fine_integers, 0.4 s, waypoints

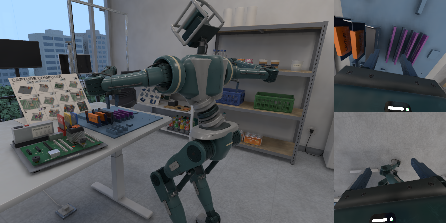R 141 -498 167, 1 1 -100, -91 -42 -1, 110. L 437 314 107, 0 0 -100, 25 -97 0, 58. Base. Camera -645 826 413, 72 -64 -28, -66 -75 3
14051,-49805,16733,-26360,16849,-105,11000,43650,31363,10671,31144,3947,72,5784,0,0,0

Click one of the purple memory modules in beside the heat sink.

14044,-49799,16733,-26360,16846,-103,11000,43613,31397,10688,31139,3933,97,1984,3,0,-1
